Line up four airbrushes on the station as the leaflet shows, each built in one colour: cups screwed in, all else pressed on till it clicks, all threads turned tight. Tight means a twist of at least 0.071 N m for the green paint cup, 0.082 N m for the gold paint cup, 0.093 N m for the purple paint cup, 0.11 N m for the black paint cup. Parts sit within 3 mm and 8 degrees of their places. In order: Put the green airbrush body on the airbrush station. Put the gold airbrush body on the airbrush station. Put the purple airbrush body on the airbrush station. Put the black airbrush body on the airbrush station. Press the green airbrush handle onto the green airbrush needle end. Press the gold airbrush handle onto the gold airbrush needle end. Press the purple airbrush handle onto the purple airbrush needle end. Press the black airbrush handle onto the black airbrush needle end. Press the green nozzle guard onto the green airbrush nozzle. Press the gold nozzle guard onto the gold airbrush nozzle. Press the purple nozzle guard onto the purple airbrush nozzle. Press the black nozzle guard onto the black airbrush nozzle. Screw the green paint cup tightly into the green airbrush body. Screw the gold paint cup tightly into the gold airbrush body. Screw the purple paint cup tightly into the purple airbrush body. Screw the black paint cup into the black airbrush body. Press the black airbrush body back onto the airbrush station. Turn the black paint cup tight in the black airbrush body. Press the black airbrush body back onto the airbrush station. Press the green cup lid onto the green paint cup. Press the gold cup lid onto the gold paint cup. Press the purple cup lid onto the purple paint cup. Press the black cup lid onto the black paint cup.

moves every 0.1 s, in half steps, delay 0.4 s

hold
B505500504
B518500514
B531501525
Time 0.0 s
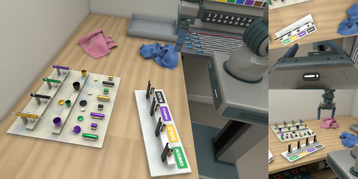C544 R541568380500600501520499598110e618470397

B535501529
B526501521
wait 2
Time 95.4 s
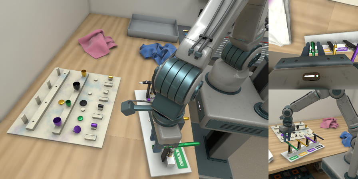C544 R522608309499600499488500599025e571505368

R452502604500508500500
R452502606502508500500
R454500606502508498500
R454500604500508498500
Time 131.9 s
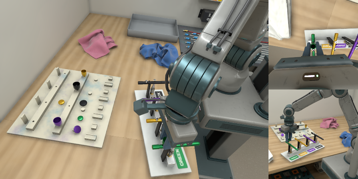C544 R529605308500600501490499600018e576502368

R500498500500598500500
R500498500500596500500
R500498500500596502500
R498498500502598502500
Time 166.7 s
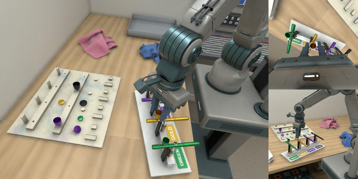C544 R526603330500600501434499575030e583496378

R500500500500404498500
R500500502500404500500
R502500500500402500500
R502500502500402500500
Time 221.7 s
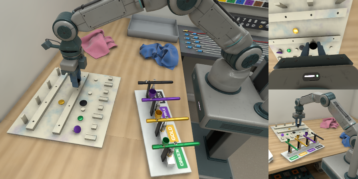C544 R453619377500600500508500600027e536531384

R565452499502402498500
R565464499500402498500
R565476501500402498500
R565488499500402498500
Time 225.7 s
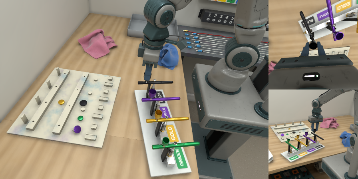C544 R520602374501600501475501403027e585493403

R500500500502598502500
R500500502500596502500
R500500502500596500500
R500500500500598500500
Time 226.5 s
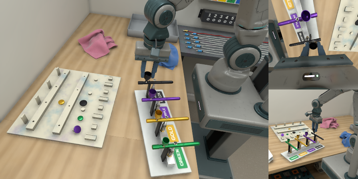C544 R520602374501600501400501508027e587492399

R500500502502596500500
R500500502500596500500
R500500502500598500500
R500500500502598500500
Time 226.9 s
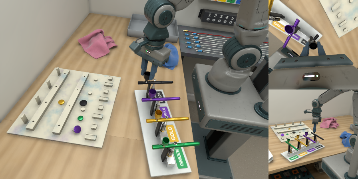C544 R520602374501600501429500570027e587492398

R500500500502598500500
R500500502500598502500
R500500502500598502500
R500500502500596500500
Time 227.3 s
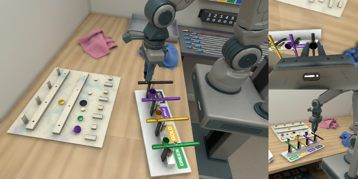C544 R520602374501600501491499600027e588492396

R500500502500596500500
R500500502502598500500
R500500502502598502500
R500500502502598502500
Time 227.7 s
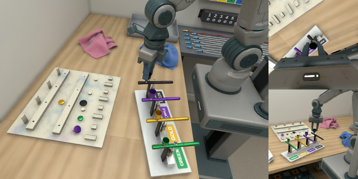C544 R520602374500600501557499582027e588492395

R500500502500598502500
R500500502500598500500
R500500500500596502500
R500498500502596502500
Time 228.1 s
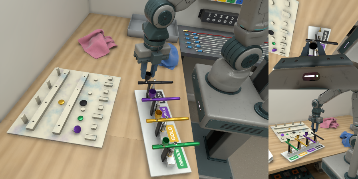C544 R520602374500600501597499526027e588492394

R500498500500598502500
R500498502500598500500
R502506502496598497500
R506528501494590487510
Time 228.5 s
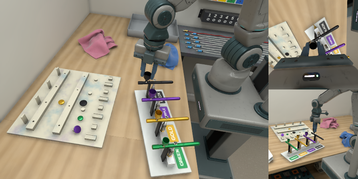C544 R520602374500600501591500458027e589492393

R495516528499564494509
R492492513507528505500
R497472491508504511500
R502480488
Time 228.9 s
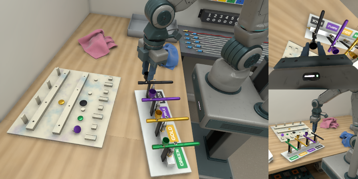C544 R520602374501600500542500409027e589492391

R499496492502496502500
R498502500
hold
hold
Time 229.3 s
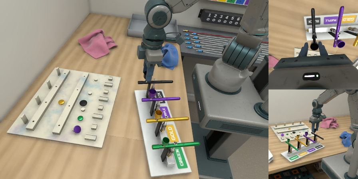C544 R520602374501600501517500402036e591493380

R500490500e510500491
R502478500500496500500e515498496
R504472499500482502500
R504474503502464502496
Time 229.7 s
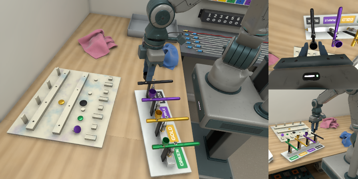C544 R520602373500600501519501402036e592493379

R506482503503438505500
R508492501505418507500
R510498502507406507500
R510500504507402507500
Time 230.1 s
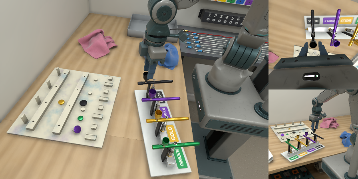C544 R521598373499600501524501403036e595492380

R510502502507400507500
R510502502507398509500
R510500502509398510500
R510500502511400508500
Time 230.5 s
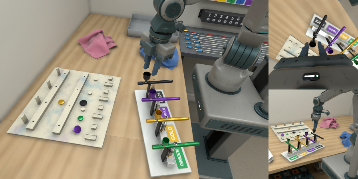C544 R522596374494600503570506429032e599491386

R510500504515400509500
R510500502517400509500
R510500502519400509500
R510500502520400511500
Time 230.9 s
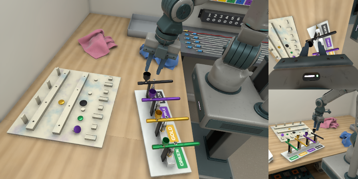C544 R524596374487599501599513494032e602489393

R510500502520400511500
R510500502520402511500e513500535
R508512501521410510500e506502523
R508526501519420509500e499502508
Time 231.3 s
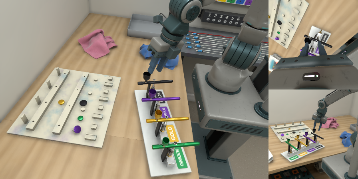C544 R526596374480598500577515562032e606489398

R506532501513442506500
R504530501510462504500
R502520500506482503500
hold
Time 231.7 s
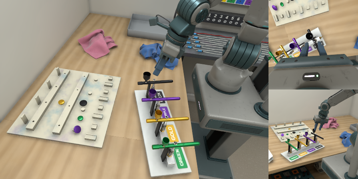C544 R528597375474596498525509596032e609489404

hold
hold
R498508500
R498516500
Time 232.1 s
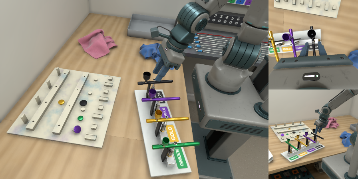C544 R529603375471596497486499599032e607489402

R498526500500498500500
R500530500
R500530500500498500500
R500526500
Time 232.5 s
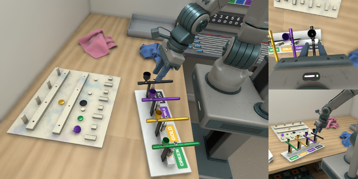C544 R529604375470595497486499599032e607489401

R500518500
R500510500
R500504500
hold
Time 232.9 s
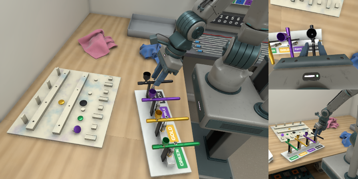C544 R529609375471596496485499599032e604489394

hold
R500500502500500500468
hold
hold
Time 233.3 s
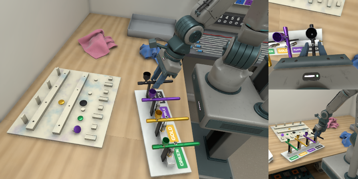C544 R529612374471596496485499599032e602490391

hold
hold
hold
R502494500
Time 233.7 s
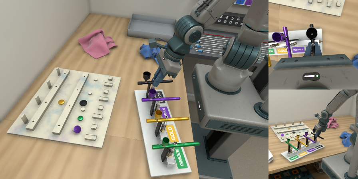C544 R529612375471595496485499599010e602490391

R502488500
R502486500
hold
R502500500
R500508500
R500514500
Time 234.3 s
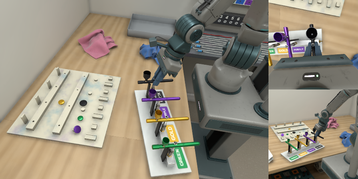C544 R529611375470595496485499599010e603489393

R502516500
R502514500
R502516500
R500518500
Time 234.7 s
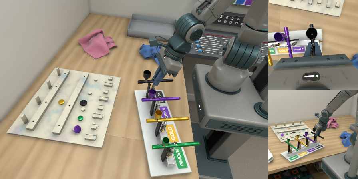C544 R529611375470595496485500599010e603489393

hold
R500510500
R500502500
R500494500500500498500
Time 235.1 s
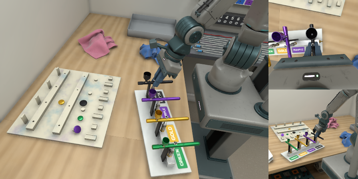C544 R529613375470595496485500599011e602490391

R500490500
R500488500
hold
hold
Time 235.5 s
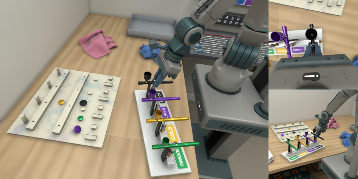C544 R529613375470595496485500599010e601490390

hold
R500500500
R500498500
hold
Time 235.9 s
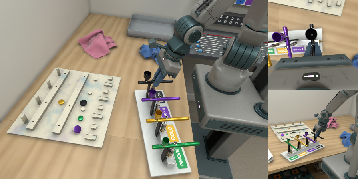C544 R529612375471596496485500599010e602490391

hold
hold
hold
R500498500
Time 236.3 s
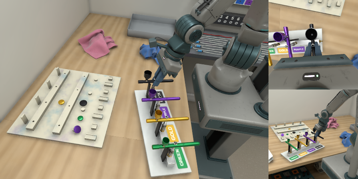C544 R529611375471596496485500599010e602490392

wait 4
R500502502
R500504502
R500506500
R500506500
R500506500
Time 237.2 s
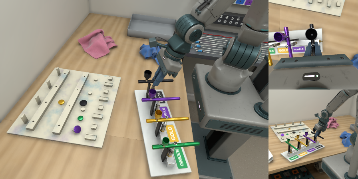C544 R529611374471596496485500599010e603490392

R500506500
R500506500
R500506500
hold
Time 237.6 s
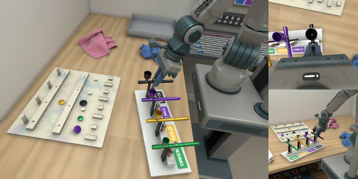C544 R529612375471596496485500599010e602490391

hold
R500504500
hold
R502504502
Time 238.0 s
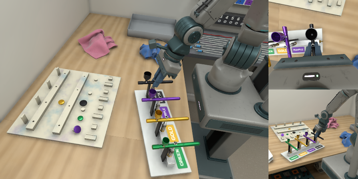C544 R529613375471596496485500599010e601490390

R502504500
R500504498
hold
R498504498
R498504500
hold
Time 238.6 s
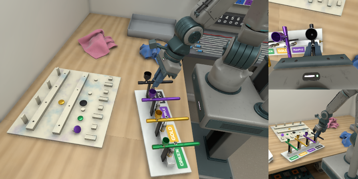C544 R529613375471595496485500599010e601490391

R498504502
hold
R497504504
R499504504
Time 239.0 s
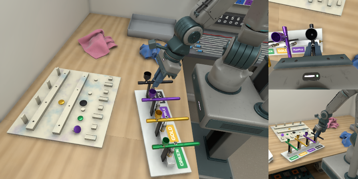C544 R529613375471596496485500599010e601490390

R501504504
R504504503
R504504501
hold
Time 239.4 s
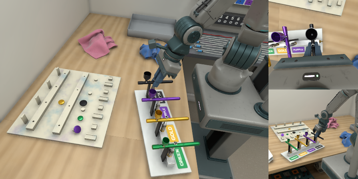C544 R529613375471596495485500599011e601490390

R504506499
R505506497
R505504495
hold
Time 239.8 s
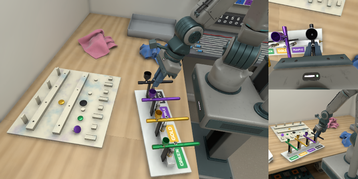C544 R529613375470595496485500599010e602490391

R503504494
R501504496
hold
R499504494
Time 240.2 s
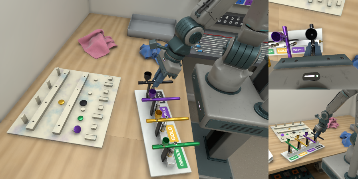C544 R529613374470595496485499599011e602490391

R497504495
R495502495
R494504497
hold
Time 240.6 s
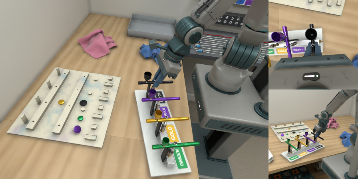C544 R529613374471596496486500599010e601490390

R492502497
R492502501
hold
R493504503
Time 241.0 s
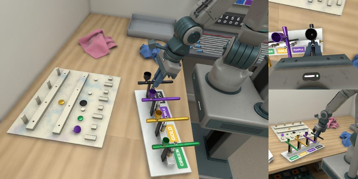C544 R529613374472596496485500599010e601490390

R493504503
R495504505
R497504506
R499504506
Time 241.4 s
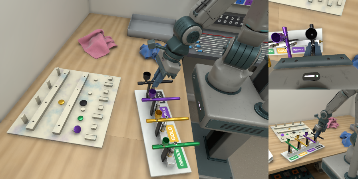C544 R529613374472596496485500599011e601490390

R501504506
R503504507
R505506509
R507506507
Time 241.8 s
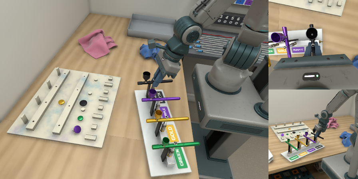C544 R528613375471596495484500599011e601490390

R509506508
R511506506
R511506506
R508506503
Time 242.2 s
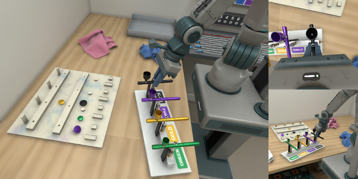C544 R529613375470595495484500599010e601490391

R504506503503500496500
R504504503503498496500
hold
R502506502500498498500
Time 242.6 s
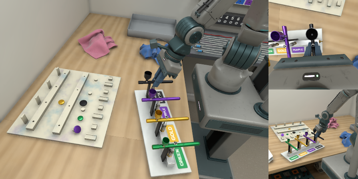C544 R529613375469595495485500599011e602490392

hold
R500504500
hold
R500504498
